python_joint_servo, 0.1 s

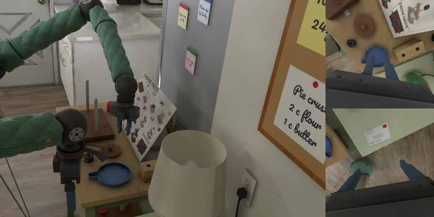R joints 20 115 -12 124 115 -85 26, 497 -550 302, 0 0 -100, 0 -100 0, 110. L joints 121 17 -118 107 -64 67 -42, 673 -78 185, -1 0 -100, 88 -48 -1, 28. Torso joints 591. Base. Camera 564 -1275 968, 19 86 -48, 98 -17 9
right.servo_j([0.353, 2.015, -0.203, 2.171, 2.011, -1.479, 0.457])
right.gripper.move(0.110)
left.servo_j([2.119, 0.301, -2.055, 1.866, -1.117, 1.167, -0.734])
left.gripper.move(0.028)
torso.move(0.591)
base.move(0.000, 0.000, 0.000)

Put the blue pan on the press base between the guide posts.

right.servo_j([0.353, 2.016, -0.200, 2.171, 2.013, -1.480, 0.458])
left.servo_j([2.083, 0.200, -2.080, 1.777, -1.111, 1.118, -0.516])
torso.move(0.590)
